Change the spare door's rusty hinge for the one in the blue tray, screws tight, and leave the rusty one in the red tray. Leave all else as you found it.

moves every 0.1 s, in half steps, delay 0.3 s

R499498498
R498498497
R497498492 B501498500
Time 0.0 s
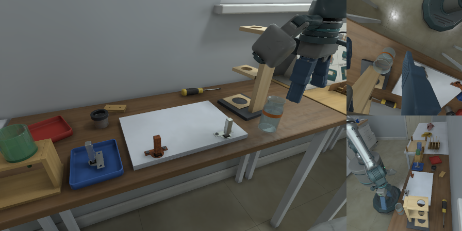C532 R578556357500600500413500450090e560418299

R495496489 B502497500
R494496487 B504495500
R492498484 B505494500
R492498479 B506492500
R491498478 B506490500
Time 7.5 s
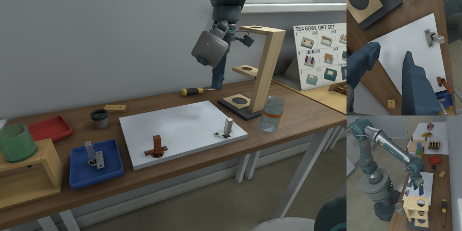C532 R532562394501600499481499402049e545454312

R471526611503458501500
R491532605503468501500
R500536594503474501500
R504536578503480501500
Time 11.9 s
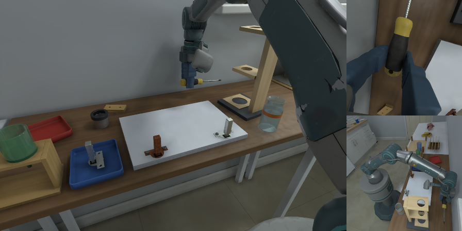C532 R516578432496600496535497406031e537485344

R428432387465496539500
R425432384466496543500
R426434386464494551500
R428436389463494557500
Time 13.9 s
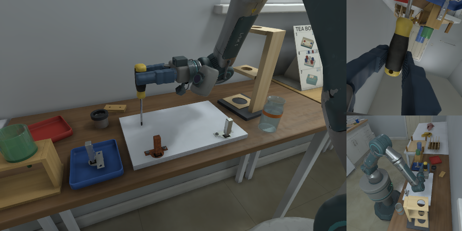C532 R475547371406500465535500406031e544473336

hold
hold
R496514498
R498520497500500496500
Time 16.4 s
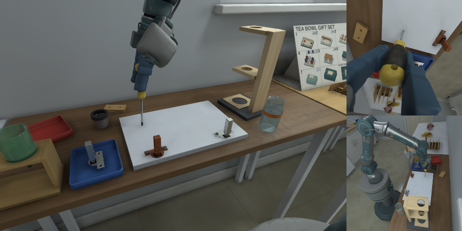C532 R477556372480598493535501406031e530452301

R502516496
R505522497497500499500
R505530497497500502504
R503536498495500503500
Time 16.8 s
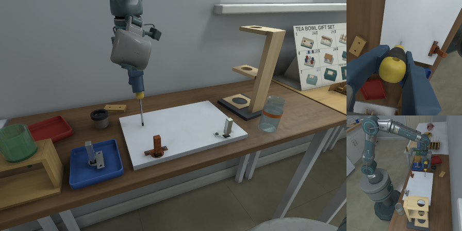C532 R476557372505600503535501406030e525453301

R501542494
R503542493
R505540492492500498490
hold
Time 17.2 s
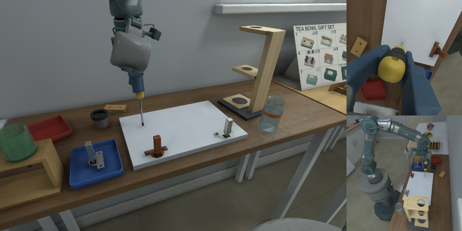C532 R476557373503600505534503406030e525453301

R505534492
R505534492
R505536492
R505538492
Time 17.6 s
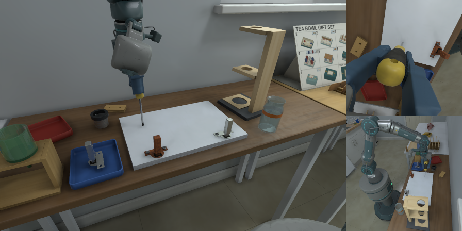C532 R476558373503600505534503406029e525453301

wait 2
R505532492492500498506
R505526492
hold
R505528492
R505528492
R505526492
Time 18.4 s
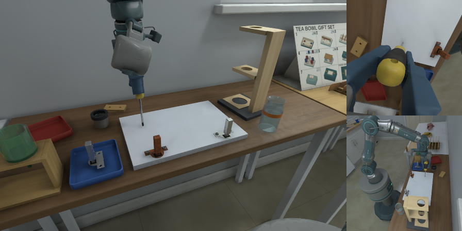C532 R476558373503600504534503406029e525453301

R505524492
R505524492493500500490
hold
R505520492494500499500
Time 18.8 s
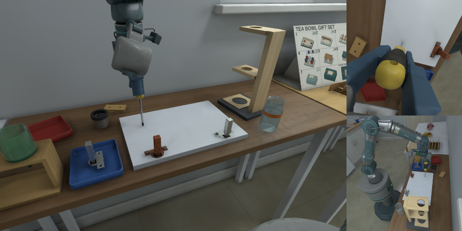C532 R476559372503600504534503406028e525454301

hold
hold
R504522495
hold
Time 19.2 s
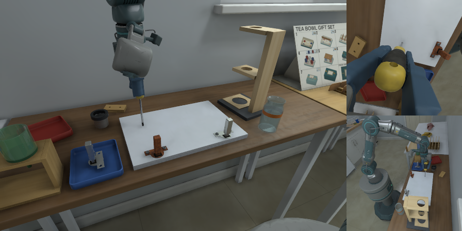C532 R476560372502600504534503406027e525453301

R506524494
R505524492
hold
hold
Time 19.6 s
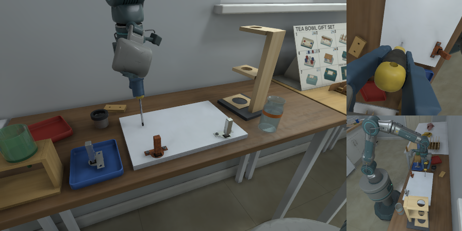C532 R476560373503600504535502406027e525454302

hold
R505512492
R505502492
R506490494
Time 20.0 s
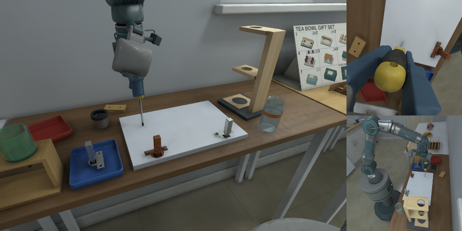C532 R476560372502600504535503406027e525454302

R507478496494500502500
R507470500498500504500
R506470498499500506500
R504482500
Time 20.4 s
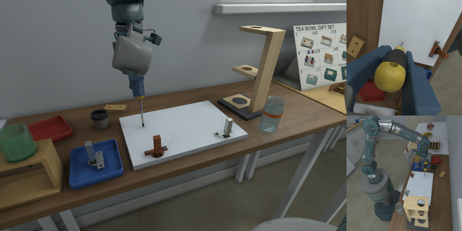C532 R476558372503600501535500406027e525454302

R502490499
hold
hold
R506496480500502500500
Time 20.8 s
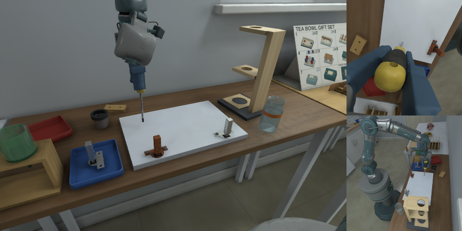C532 R477555372500600500535500406027e527452301

R509494459500506500500
R513492430501510502500
R514494413501512502500
R514500406500512500500
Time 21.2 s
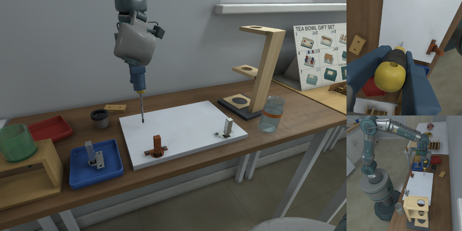C532 R478554369501600500533500406027e528451298

R514506413497510499500
R511508431497508499500
R509506454498506501500
R506502475
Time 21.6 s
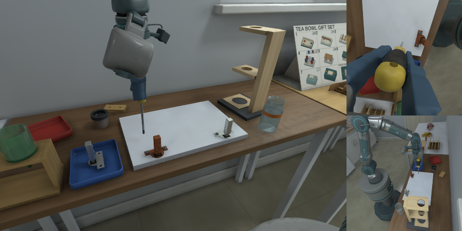C532 R480555351500600501525501403027e534446286

hold
hold
hold
hold
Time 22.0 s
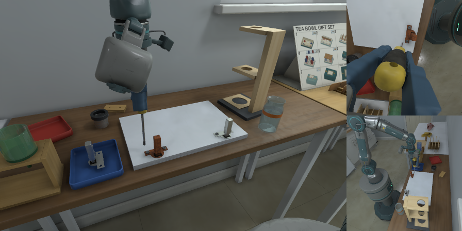C532 R481556345500600500523500403027e536445283

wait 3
R500498500500550500500
R497498502500598500500
R493498504500626500500
R495496503501626502500
